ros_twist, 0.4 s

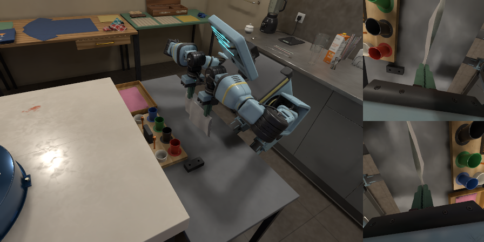R 405 -101 973, 4 -1 -100, 100 1 4, 2. L 407 64 974, 5 1 -100, -100 -1 -5, 2. Base. Camera 938 696 1604, -40 -65 -65, -88 47 7

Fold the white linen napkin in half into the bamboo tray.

right_twist: {linear: {x: 0.000, y: 0.000, z: 0.000}, angular: {x: 0.00, y: 0.00, z: 0.00}}
right_gripper: {position: 0.000}
left_twist: {linear: {x: 0.000, y: 0.000, z: 0.000}, angular: {x: 0.00, y: 0.00, z: 0.00}}
left_gripper: {position: 0.000}
cmd_vel: {linear: {x: 0.001, y: -0.170}, angular: {z: 0.004}}
